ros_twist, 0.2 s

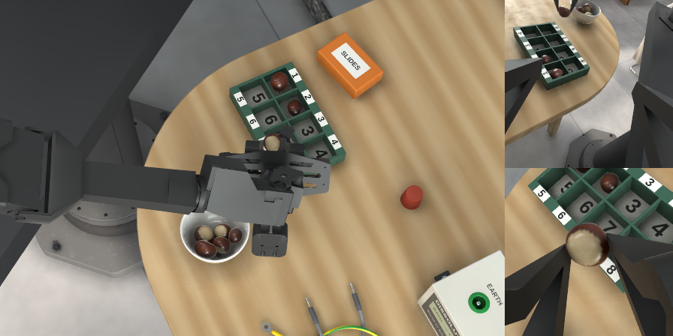R 446 -83 90, -29 61 -73, 90 43 0, 27. L 321 194 206, 18 -89 -41, -97 -22 5, 66. Camera 625 -545 1199, -16 35 -92, 88 47 3

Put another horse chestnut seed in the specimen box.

right_twist: {linear: {x: 0.040, y: 0.191, z: -0.050}, angular: {x: 0.35, y: 0.09, z: -0.28}}
right_gripper: {position: 0.024}
left_twist: {linear: {x: 0.000, y: 0.000, z: 0.000}, angular: {x: 0.00, y: 0.00, z: 0.00}}
left_gripper: {position: 0.066}
